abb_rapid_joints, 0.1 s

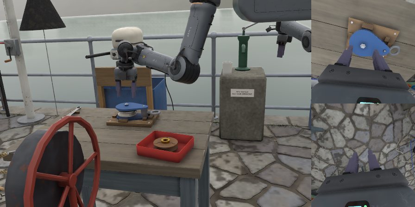R joints 34 0 -12 75 38 -98 91, 635 -211 211, 21 2 -98, 88 -45 18, 30. L joints -15 13 45 105 63 -111 68, 178 615 132, 2 6 -100, -14 -99 -7, 60. Torso joints 613. Base. Camera -1148 354 507, 95 9 -30, 8 -100 -6
T_ROB_R: MoveAbsJ [33.8,-0.4,-12.1,75.2,37.5,-98.2,90.9], vmax, fine, tool0;
T_ROB_R: g_MoveTo 30.3;
T_ROB_L: MoveAbsJ [-15.0,13.4,45.5,104.6,63.2,-110.6,68.2], vmax, fine, tool0;
T_ROB_L: g_MoveTo 60.3;
Set_torso [612.8];
Set_base [0.0,0.0,0.0];

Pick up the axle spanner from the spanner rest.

T_ROB_R: MoveAbsJ [33.9,-0.5,-12.1,75.0,37.5,-98.1,90.9], vmax, fine, tool0;
T_ROB_L: MoveAbsJ [-13.7,14.7,46.1,103.0,62.8,-110.3,67.7], vmax, fine, tool0;
